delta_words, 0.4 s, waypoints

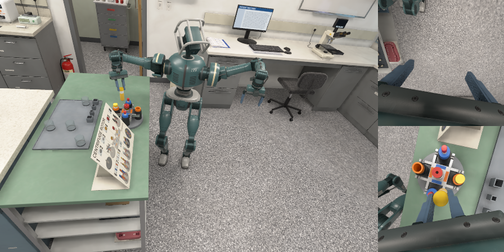R -361 807 1247, 19 94 -28, -83 0 -56, 28. L 514 749 1163, 0 100 0, 99 0 -10, 110. Base. Camera 1034, 9 65 75, 99 -13 0

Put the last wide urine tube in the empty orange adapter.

R right 90 up 3 near 34 ccw 12 close 27 L right 0 B500500500
